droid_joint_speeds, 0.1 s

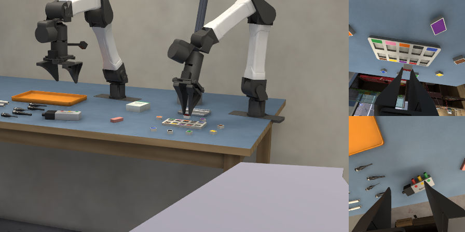R joints 1 26 72 83 91 -4, 399 -299 127, -1 -1 -100, -8 100 -1, 75. L joints 34 -4 127 32 108 34, 332 149 48, 50 3 -86, -6 100 -1, 18. Camera 2053 961 487, -87 -44 -23, -45 89 2

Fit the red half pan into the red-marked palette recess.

[0.00, 0.00, 0.00, 0.00, 0.00, 0.00, 0.00, -0.07, -0.07, 0.13, -0.03, 0.06, 0.07, 0.80]
